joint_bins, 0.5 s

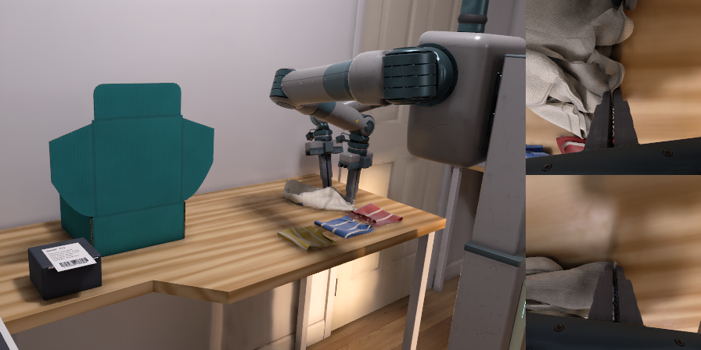R joints 78 37 -102 88 -81 76 76, 557 -210 22, -30 12 -94, -46 -89 3, 4. L joints 81 -11 -113 91 -99 72 102, 433 -171 14, 0 5 -100, -5 -100 -5, 3. Torso joints 788. Base. Camera -434 1235 547, 64 -71 -27, -73 -68 6

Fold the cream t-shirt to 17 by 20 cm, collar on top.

144 126 129 147 120 135 139 0 148 142 138 166 119 128 132 7 128 128 128 128
